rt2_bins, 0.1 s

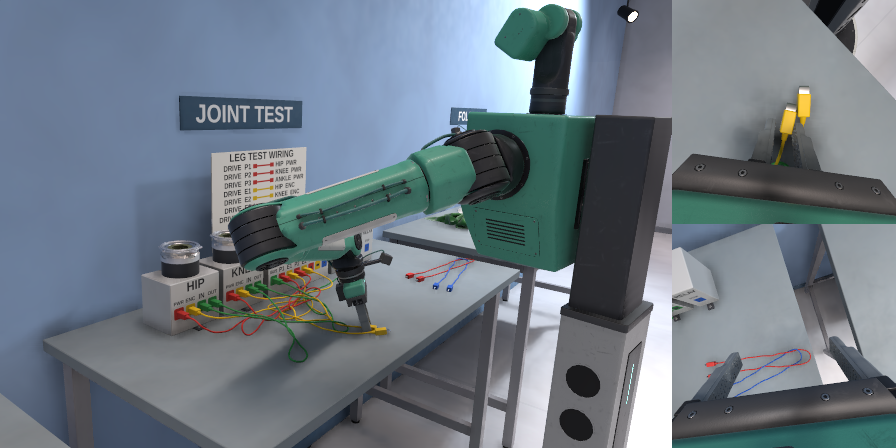R 554 -499 293, 38 0 -93, 0 -100 0, 110. L 349 195 17, -24 -20 -95, -66 75 0, 22. Camera -418 1121 537, 67 -71 -22, -72 -70 4

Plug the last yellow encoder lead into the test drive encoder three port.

0 128 128 128 128 128 128 0 126 127 127 128 128 128 205
